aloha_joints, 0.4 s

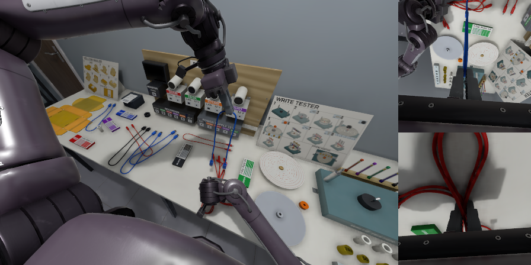R joints 18 6 -57 101 -58 -95 119, 383 60 19, 44 -3 -90, 7 100 0, 6. L joints 143 42 -116 106 -60 48 82, 459 85 417, 4 -44 -90, 100 8 0, 3. Torso joints 742. Base. Head 24 46. Camera 128 34 654, 63 28 -72, 41 -91 0
[2.498, 0.730, -2.016, 1.843, -1.040, 0.844, 1.438, 0.03, 0.314, 0.109, -0.990, 1.764, -1.013, -1.665, 2.072, 0.06, 0.742, 0.000, 0.000, 0.000, 0.417, 0.804]

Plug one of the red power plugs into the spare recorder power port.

[2.498, 0.730, -2.016, 1.843, -1.041, 0.845, 1.438, 0.00, 0.313, 0.108, -0.990, 1.763, -1.013, -1.667, 2.072, 0.05, 0.742, 0.000, 0.000, 0.000, 0.417, 0.804]
